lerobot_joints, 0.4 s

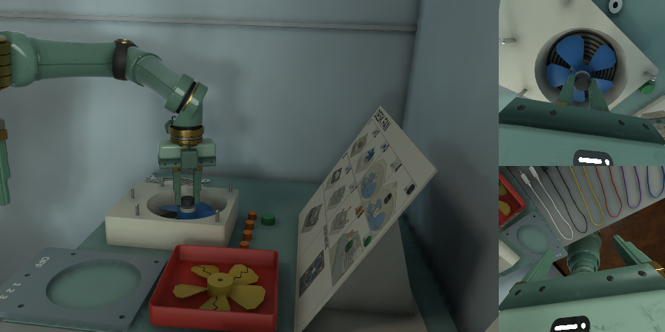R joints 126 29 -98 110 -102 105 -133, 441 -87 1014, 0 0 -100, 0 -100 0, 110. L joints 95 78 -93 113 114 -97 -168, 438 398 850, 0 -1 -100, 80 61 0, 26. Torso joints 240. Base. Camera 861 -351 1205, -34 89 -31, 93 37 3
{"right_j1.pos": 125.7, "right_j2.pos": 28.5, "right_j3.pos": -97.6, "right_j4.pos": 110.2, "right_j5.pos": -102.4, "right_j6.pos": 104.9, "right_j7.pos": -133.4, "right_grip.pos": 100, "left_j1.pos": 95.3, "left_j2.pos": 78.1, "left_j3.pos": -93.3, "left_j4.pos": 113.2, "left_j5.pos": 114.4, "left_j6.pos": -97.1, "left_j7.pos": -167.6, "left_grip.pos": 24, "t1.pos": 240.1, "forward.pos": 0.0, "left.pos": 0.0, "turn_left.pos": 0.0}

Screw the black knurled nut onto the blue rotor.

{"right_j1.pos": 125.7, "right_j2.pos": 28.6, "right_j3.pos": -97.6, "right_j4.pos": 110.3, "right_j5.pos": -102.4, "right_j6.pos": 104.8, "right_j7.pos": -133.3, "right_grip.pos": 100, "left_j1.pos": 95.3, "left_j2.pos": 78.0, "left_j3.pos": -93.2, "left_j4.pos": 113.2, "left_j5.pos": 114.6, "left_j6.pos": -97.3, "left_j7.pos": -167.9, "left_grip.pos": 0, "t1.pos": 240.1, "forward.pos": 0.0, "left.pos": -0.1, "turn_left.pos": 0.0}
